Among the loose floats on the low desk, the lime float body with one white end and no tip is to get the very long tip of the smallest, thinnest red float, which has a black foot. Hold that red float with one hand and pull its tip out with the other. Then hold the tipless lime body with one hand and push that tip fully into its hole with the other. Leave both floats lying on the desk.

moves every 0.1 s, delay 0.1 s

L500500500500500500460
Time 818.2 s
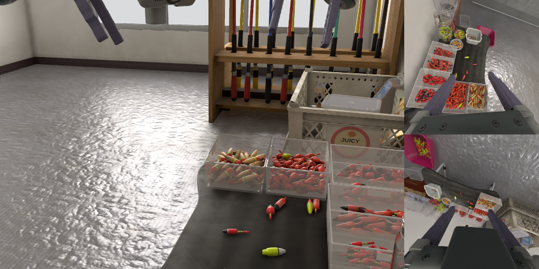C520 R456529438548585477510520597080e391504485 L536527427474580446404473505080e576508500

R500503499499499500500 L498502498501498501460
R499508497 L496505496504495502460
R498519493497497501500 L491511490508490505500
R498530489494494502500 L485518484512484508461
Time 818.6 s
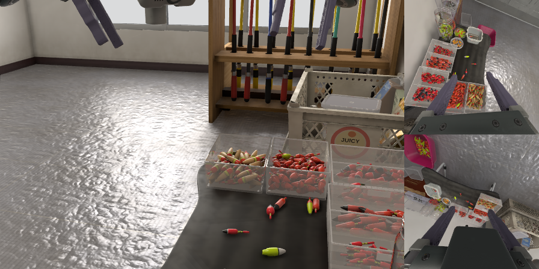C520 R456531437548585477509522597080e391504485 L535528426475582448404471500066e576507499

R500530489492493502500 L484521482513481508500
R503519492492494501500 L486519485512483506500
R505509496492494500500 L488516488510485505500
R506507497493494500500 L488514488509486505500
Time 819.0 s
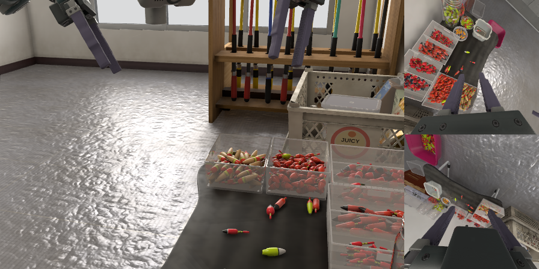C520 R456541433549583472499533594080e391509488 L529537419479588458412464469031e579493484

R505506498494495500500 L491512490507488504500
R503503498 L496506494504493503500
Le500492496
hold
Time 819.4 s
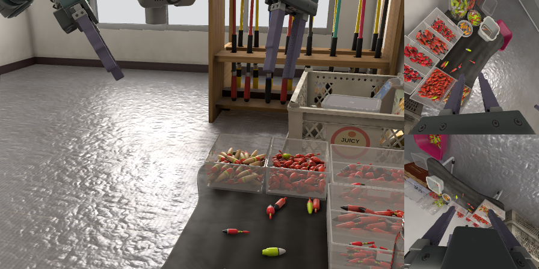C520 R458543432550581470494538592080e391511489 L526540417480590462417463457031e578478478

hold
hold
Le501501501
Le501501501
Le501501500
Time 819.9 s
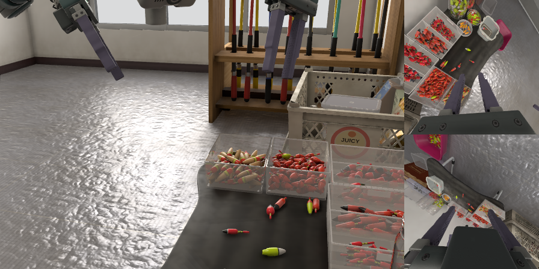C520 R458542432550581470495538592080e391511489 L526540417479590461418463457031e578480478

R500500500500499500460 L500501500500499500500e500498498
R506500500495496500460 L493510492506490502500e487471477
R513500499490492499460 L484521482513478504500e477482457
R519499499486488498460 L478527478516475505500e469491450
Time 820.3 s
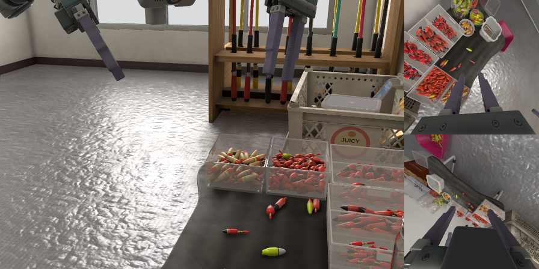C520 R460543433552579467490544589069e391511490 L525542414482592465423465447031e575473472

R520496499485488498460 L480522483512479505500
R514497500490491498460 L483516491508487504500
R506498501496496499466
hold
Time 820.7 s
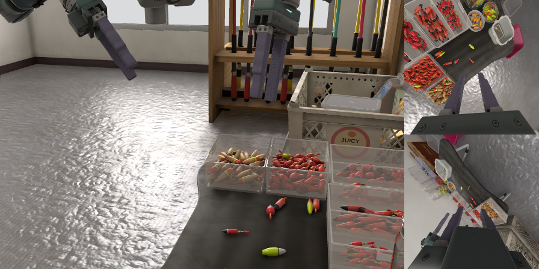C520 R465542432558573464480556581033e392513491 L519548410484595472435469430031e568474462

hold
hold
L500500500
hold
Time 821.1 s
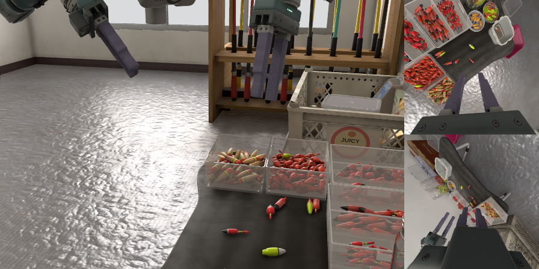C520 R466541432558573464481556581017e392513491 L520548410484595472435468431031e569474462

hold
hold
L502500500
L505499499500499500500
L510499497500497500500
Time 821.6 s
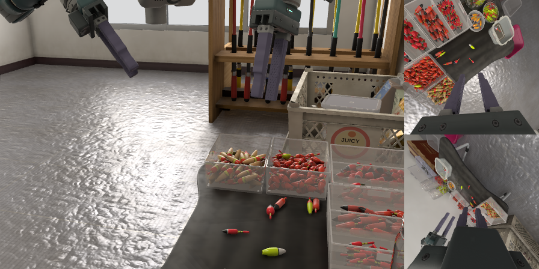C520 R466542432558573464481556581017e392513491 L520548410484595472435468430031e569474463

L516498495499495499500
L522497494499493498500
L528497494499491498500e507498510
L533498495500490498500e508497512
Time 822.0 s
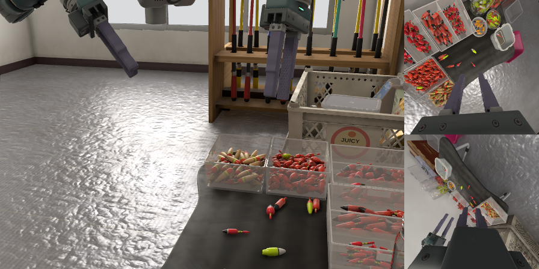C520 R466541432558573464481556581017e392513491 L526547408487594470440468427031e571474465

L537498496500488499500e508501512
L539499498500487499500e510504516
L541501500501486499500e510506516
L541504503502485500500e508508516
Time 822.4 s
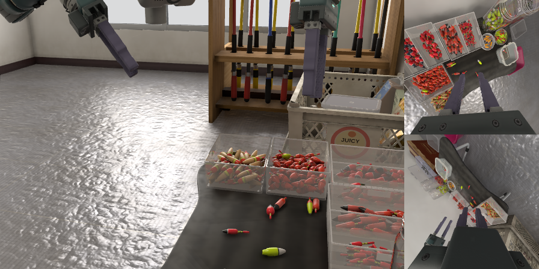C520 R466541432558573464481556581017e392513491 L540546407493595468452469418031e574475470

L539507506502484502500e508513517
L534511509503484503500
L528516513504485505500
Re499500500 L521520515506486507500e504522513
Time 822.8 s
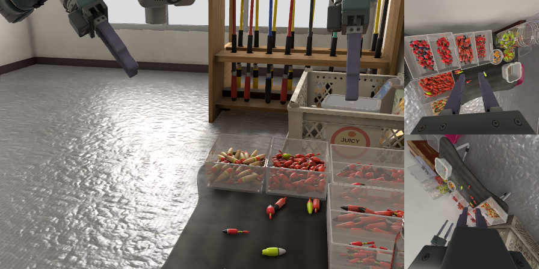C520 R466541433558573464481556581017e392513491 L557550410497596471474471408031e579481479

L512524515506488508500e502526511
L501528514507490509500e499528507
L491531514508492510500e495531501
L480531512509494511500e492531498
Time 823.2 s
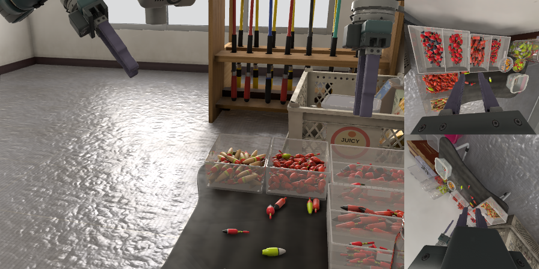C520 R466542433558573464481556581017e392513491 L562558415491597477490477403031e579489482

L470530509509497512500e488531493
L461527506508500512500e485529489
L454523503508503511500e482526485
L449518500507505510500e480523481
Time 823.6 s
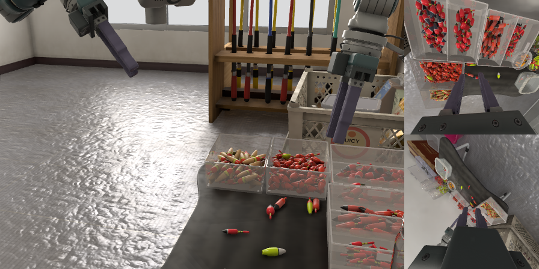C520 R466541433558573464481556581017e392513491 L549571419475596490498489401031e573504478

L447513497507507508500e477519478
L450508494505507506500e475515476
L454505491504506503500e474511475
L460501488503504500500e474506474
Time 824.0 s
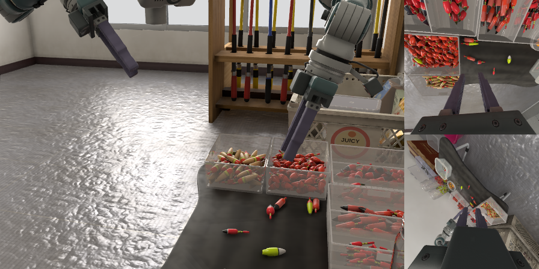C520 R466541432558573463481556581017e392513491 L528577418464593501489498401031e563511468

L466497484502502496500e473502474
L472494481501501494500e473498474
L476492479500500492500e473495475
L482490478499498491500e476492478
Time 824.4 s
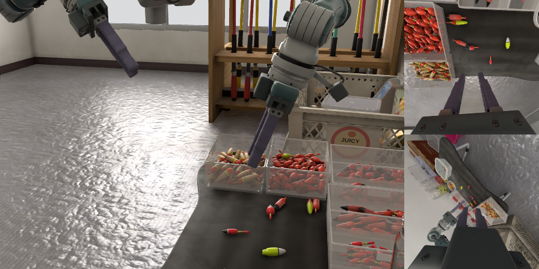C520 R466542433558573463481556581017e392513491 L516576412469595505486501401031e554511460

L486488478497497491500e478490481
L489487479496497491500e481489484
L491486481496497492500
L493487483496497492500
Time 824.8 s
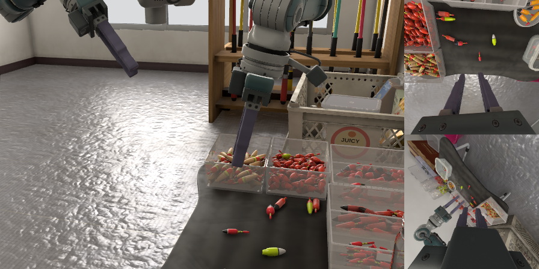C520 R466541432558573463481556581017e392513491 L509571404481598502489500401031e545508452

L495488485497498494500
L496489488497498495500
L497492492498499496500
L499495495498499497500
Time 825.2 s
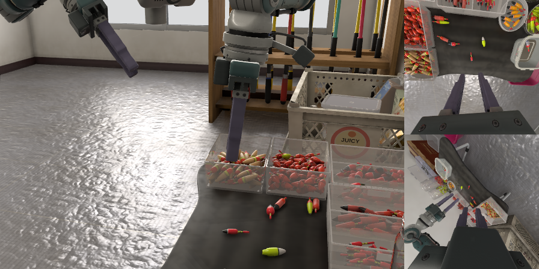C520 R466541432558573464481556581017e392513491 L507566397491599496493496400031e539504448

hold
hold
hold
R500501500 L500501500
R500505500e501507501 L500505500e501502499
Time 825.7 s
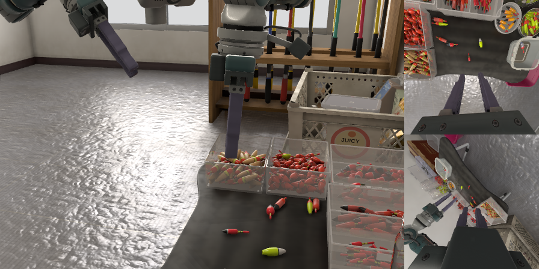C520 R466542433558573464481556581017e392513491 L507565396492600495493495400031e538504447

R500513500e501514501 L500513500e501510499
R500520500e500520501 L500520500e500518500
R500526500e500523502 L500526500e499523500
R500526500e500524502 L499526500e499523500
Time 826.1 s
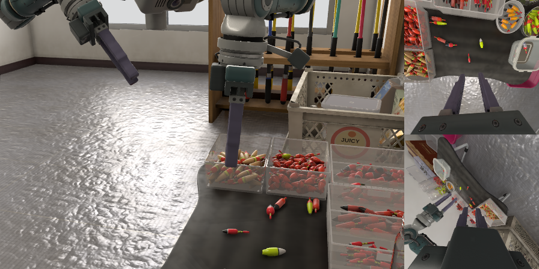C520 R466548432558573464481556581017e392520491 L507571396492600495493495400031e538510447

R500524500e500523501 L500523500e500522500
R500521500e499521500 L500521500e500522500
R500521500e499521500 L501521500e500522500
R500520500e500521500 L500521500e500522500
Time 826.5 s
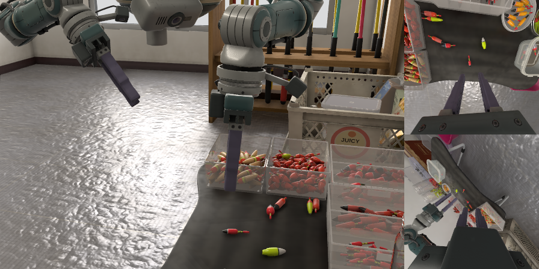C520 R466556432558573464481556581017e392527491 L507580396492600495493495400031e538516447

R500520500e500521500 L500520500e500521500
R500521500e500522500 L500521500e500521500
R500521500e500521500 L500521500e501521500
R500516500e499519498 L500516500e502519499
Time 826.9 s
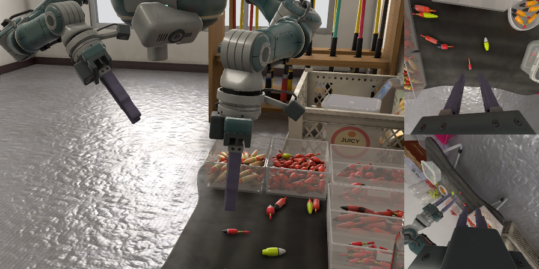C520 R466566432558573464481556581017e392538491 L507589396492600495493495400031e538527447

R501508500e499512498 L500508500e502512499
R500502500 L500502500
hold
hold
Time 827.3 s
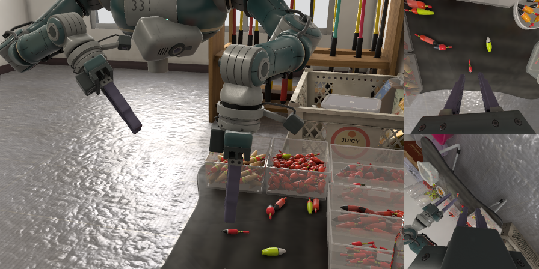C520 R466569433558573464481556581017e392541491 L507592396492600495493495400031e539530447

R500501500
hold
L500502500500500500493
L501506500
L501511500500499501500
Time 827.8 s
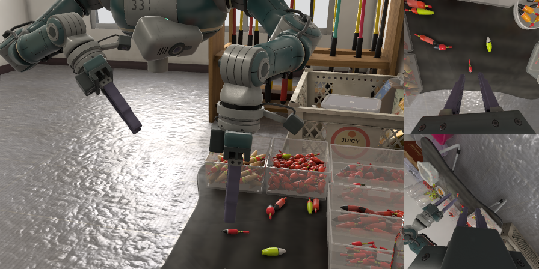C520 R466569432558573464481556581017e392541491 L507593396492600495493495400031e538530447

L502516500
L502517500500498501500
L501514500
L501510499
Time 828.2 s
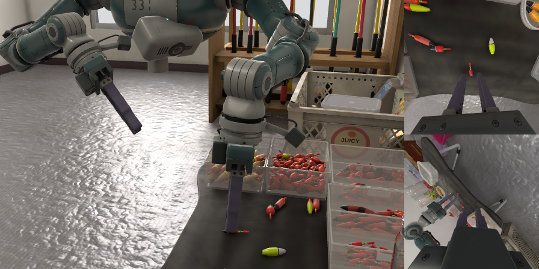C520 R466569432558573464481556581017e392541491 L507599396491599495495495400024e538533448

L500507500
L500506500
hold
L500503500500500500475
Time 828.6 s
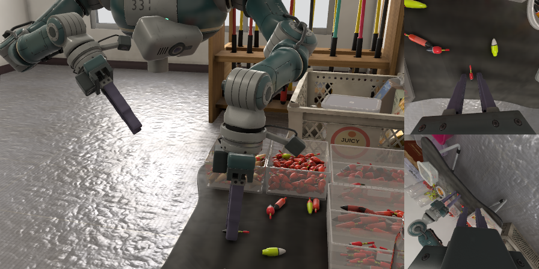C520 R466569432558573464481556581017e392541491 L507601396491599495496495400025e537533448

hold
hold
hold
hold
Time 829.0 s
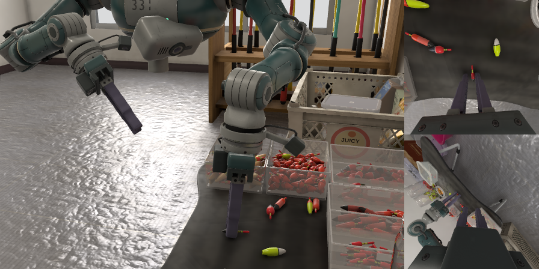C520 R466569434558573464481556581017e392541491 L508601398491600497496496400008e537533448

R499499495499500500500
hold
hold
hold
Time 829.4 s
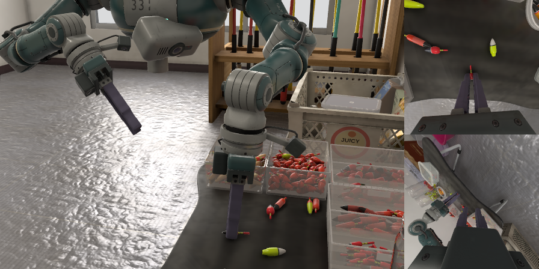C520 R466569432558573463481556580017e392541491 L507601395491599495496495400007e537533448

hold
hold
L500497501500501500500
R501500500499499500500 L500491501498504500500
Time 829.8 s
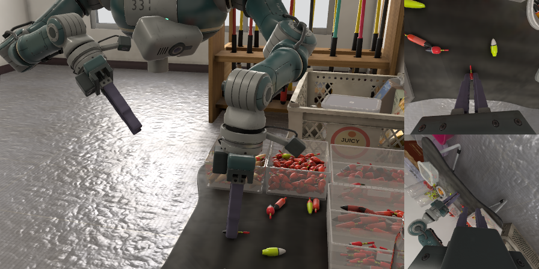C520 R466569432558573463481556580017e392541491 L507601396491600495495495400007e537533448

R502499500498498500500 L499481500492511499500
R502499499498498500500 L499474500487518497500
R503499499497497499500 L498469501484525496500
R503499499496496499500 L496468503484529495500
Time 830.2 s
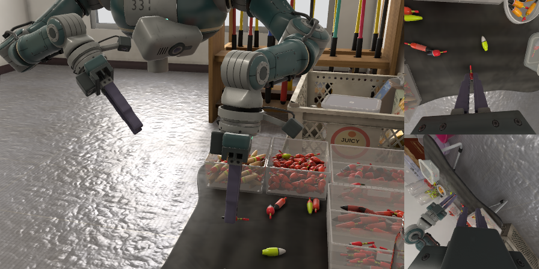C520 R466569432559571463478559578017e392541491 L507591396492598481473480406007e546531450

R503499498494496499500 L493470508485533496500
R503499498493495499500 L489474514489535497500
R505498497493494499500 L487480519494536499500
R505498497493494499500 L486483522497536501500
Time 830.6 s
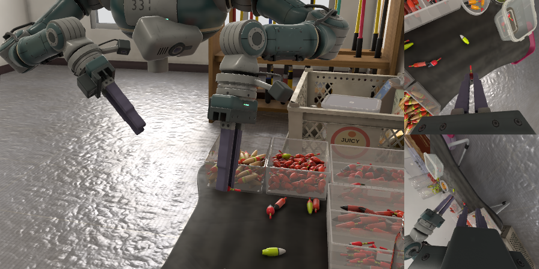C520 R468568431563567461474566571017e392542492 L503581401485594471433468433007e555528454

R505498497493494499500 L486486524499537502500
R505498497493494498500 L485488526501537502500
R505498497493494498500 L485490528503537503500
R504498497492494499500 L485491529504537503500
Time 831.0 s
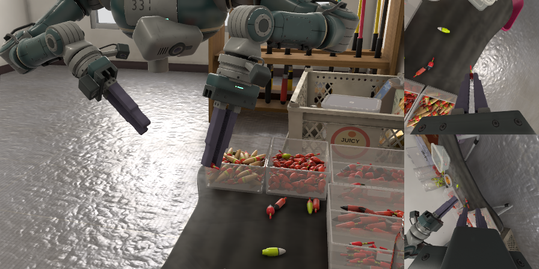C520 R470567430567563461470572563017e392542493 L498576410471594481411466469007e558526456

R504498498492494499500 L486492530505536503500
R505498498493494499500 L486492530506536503500
R505498498493494499500 L486492530506537503500
R505498497493495499500 L487492530506537503500
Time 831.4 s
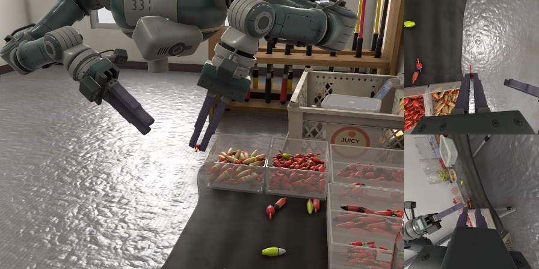C520 R472567429572557460466579551017e392543493 L492572423463593508409462519007e556525454

R504499498494495499500 L488492529506536502500
R503499499495496499500 L488492526506535502500
R502499499496497499500 L486494518505531501500
R502499499497497499500 L485496507504525501500
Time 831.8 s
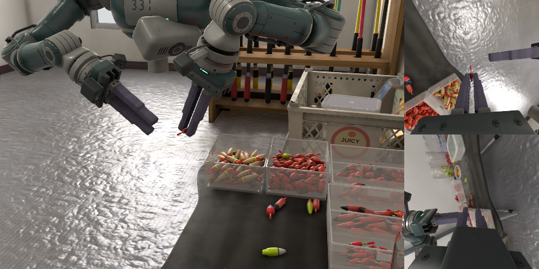C520 R473566428575553460464583543017e392544493 L487569433470590532429457555007e547525448

L486498498502517501500
R501499500499499500500 L489499493501510501500
R501500500 L494500494500505500500
hold
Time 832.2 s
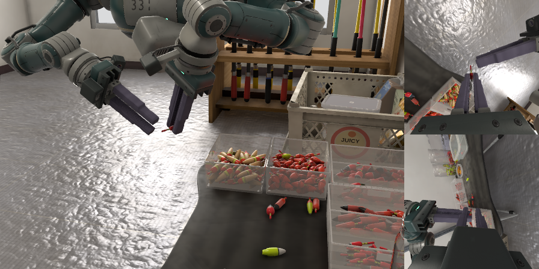C520 R474566428576552461464584541017e392544493 L482568432476589539440455566007e538524445

hold
hold
R502502498500500500495
R505504497
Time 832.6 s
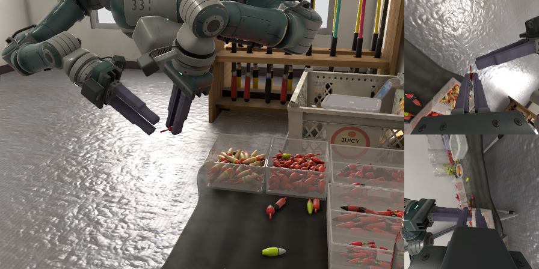C520 R474566428576552461464584541017e393544493 L482569432476589539440455566007e538524445

R508506496
R509507496
R508506496
R506504497
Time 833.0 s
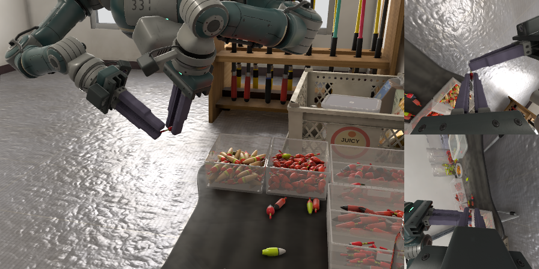C520 R477568427576552461464584541012e395545492 L482569432476589539440455566007e538524445

R503502498
hold
hold
R500500500500500500487
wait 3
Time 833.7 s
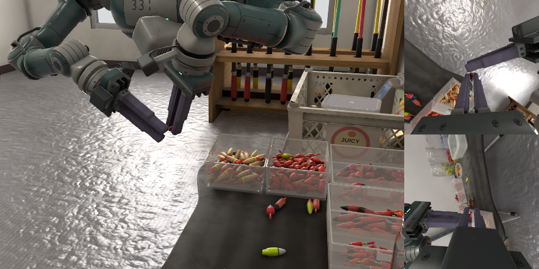C520 R478569426576552461464584541012e396545491 L482569432476589539440455566007e538524445

hold
hold
hold
R498500499
